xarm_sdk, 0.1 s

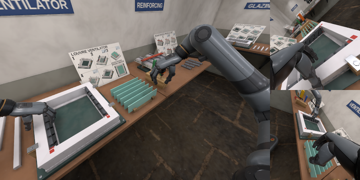R 509 -229 218, 3 2 -100, 23 97 3, 34, tips 17 21 124, 26 72 125, 6 73 125, -13 40 67. L 493 330 76, 3 -3 -100, -43 90 -4, 68, tips 8 24 116, 25 -61 124, 6 -60 124, -14 -43 56. Base. Camera 134 -18 499, 76 -16 -63, -21 -98 0
right.set_servo_cartesian([508.8, -229.2, 217.9, 178.3, 1.3, 166.5])
right.set_gripper_position(305)
right.move_thumb(17.0, 21.5, 123.7)
right.move_index(25.8, 72.4, 124.6)
right.move_middle(5.6, 72.5, 124.8)
right.move_ring(-13.1, 40.4, 67.0)
left.set_servo_cartesian([492.6, 330.1, 76.2, -177.7, 0.8, -154.4])
left.set_gripper_position(600)
left.move_thumb(7.8, 23.6, 116.2)
left.move_index(24.8, -61.0, 123.7)
left.move_middle(5.6, -60.3, 124.1)
left.move_ring(-13.6, -43.1, 56.2)
base.move(0.0, 0.0, 0.0)

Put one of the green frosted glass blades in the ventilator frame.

right.set_servo_cartesian([508.3, -229.5, 218.1, 178.3, 1.3, 166.5])
right.move_thumb(17.1, 21.4, 123.7)
right.move_index(25.8, 72.5, 124.5)
right.move_middle(5.6, 72.7, 124.9)
right.move_ring(-13.1, 40.4, 67.1)
left.set_servo_cartesian([494.0, 326.8, 104.1, -177.7, 0.8, -154.4])
left.set_gripper_position(639)
left.move_thumb(7.8, 28.6, 113.2)
left.move_index(24.9, -61.0, 123.3)
left.move_middle(5.6, -60.0, 123.8)
left.move_ring(-13.5, -43.2, 56.2)
